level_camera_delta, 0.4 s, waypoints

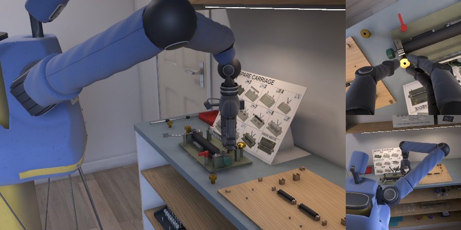R 173 502 1239, 0 100 0, 7 0 100, 14, tips 0 -19 176, 15 18 178, -15 17 177. Base. Camera 597, -1 30 95, 100 5 0

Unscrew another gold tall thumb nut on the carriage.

R502500501500409499486t500505498i500494498m500496499
